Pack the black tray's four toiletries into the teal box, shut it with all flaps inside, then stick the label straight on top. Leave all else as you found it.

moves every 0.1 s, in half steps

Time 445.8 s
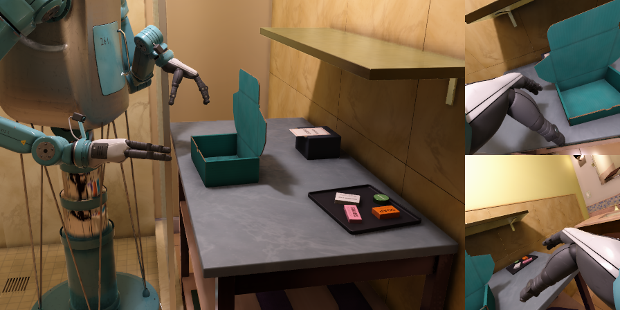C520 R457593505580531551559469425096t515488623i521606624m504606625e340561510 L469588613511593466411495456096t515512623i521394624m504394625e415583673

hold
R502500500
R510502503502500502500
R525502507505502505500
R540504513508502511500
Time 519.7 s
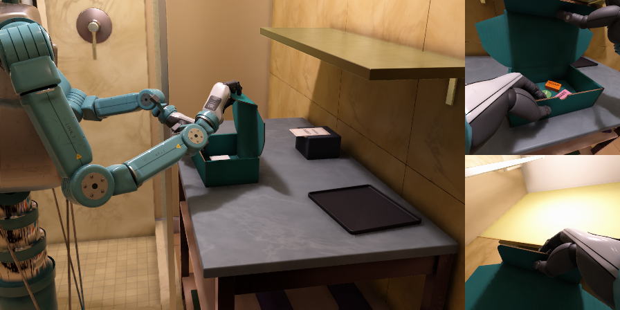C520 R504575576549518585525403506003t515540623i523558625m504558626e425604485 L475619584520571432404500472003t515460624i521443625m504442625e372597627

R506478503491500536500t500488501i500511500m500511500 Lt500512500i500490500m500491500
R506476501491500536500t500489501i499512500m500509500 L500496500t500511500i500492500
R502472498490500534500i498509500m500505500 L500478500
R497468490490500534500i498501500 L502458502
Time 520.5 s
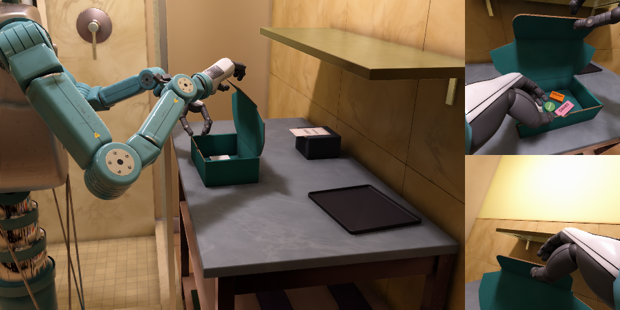C520 R501563571533548581568428515026t515526624i521568625m504567625e444588466 L477603589520575437406497466025t515473624i522433625m504433625e378592631

R507472449502510532500 L530414559520478513500e559432535
R516476441506512531500 L530412559522476513500
R520484439506514531500 L532412556522476511500
R523492443506516531500e502474467 L533412554524476511500
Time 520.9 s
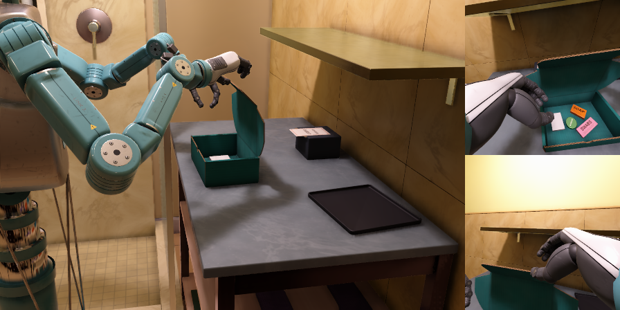C520 R503558559527553580584446507026t515526624i521567625m504567625e446582458 L484584602523585453414495450025t515473624i522433625m504433625e391577636

R524502450506518531500e499482476 L539424553526476511500
R524512456506520529500e498492488 L547442552526478511500
R528522466506520529500 L561478550524480513500
R533530473506518529500 L571506547522482513500
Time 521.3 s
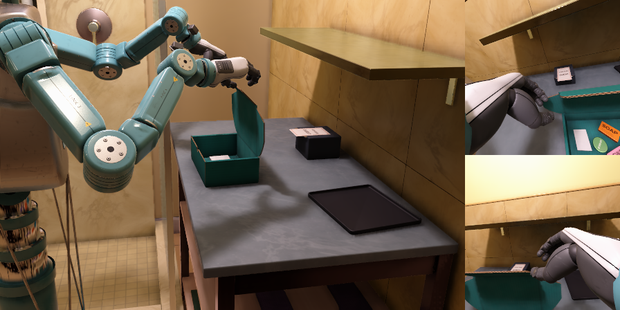C520 R508561549526555579594466492026t515526624i521567625m504567625e446579455 L494573614521594473424498436025t515473624i522433625m504433625e403560633

R540540481506518531500 L559518535516486512500
R543546488506518531500 L539516521511492507500
R542550494506516529500 L519510510506496503500
R540550499505514526500
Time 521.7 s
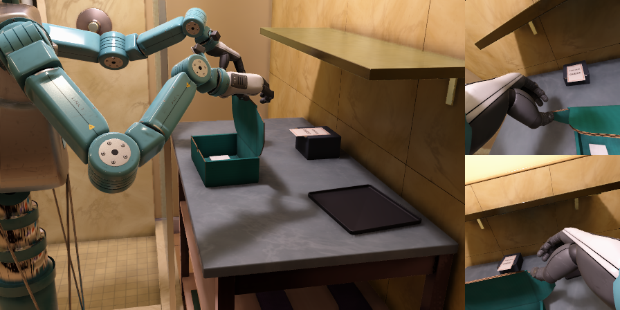C520 R517570546523557579597489479026t515526624i521567625m504567625e447582459 L503576619516597483428499430025t515473624i522433625m504433625e410552626

R532538498503512520500 L500502500
R520524499502508512500
R508510499501504506500
R502502500
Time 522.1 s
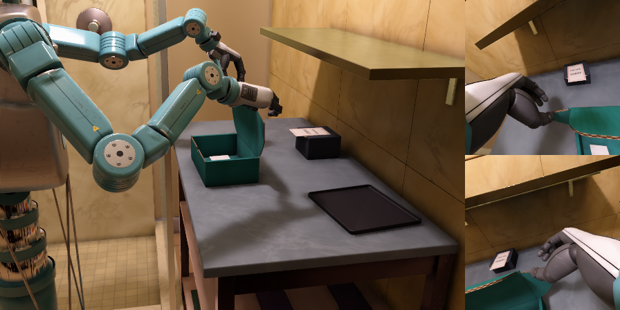C520 R522576546522557579596500473026t515526624i521567625m504567625e448583463 L503576620516597483429500430025t515473624i522433625m504433625e410552626

hold
hold
R498512502 L501514496e497498506
R497526504t500503500i500498500m500497500 L501526492t500499500i500501500m500503500e495502509
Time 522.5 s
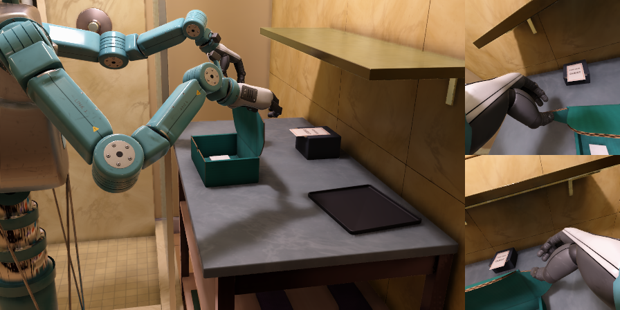C520 R522578546522557579596500473026t515526624i521567625m504567625e447583463 L504578619516597483428500430025t515473624i522433625m504433625e409552626

R499538504t500505500i500493500m500495500 L499536494t500497500i500507500m500505500e495510505
R500542502i500496500m500495500 L499540496i500508500
R500536500t500504500i500496500m500495500 L502536500t500497500i500504500m500505500
R500526500t500504500i500496500m500495500 L502526500t500498501i500503500m500505500
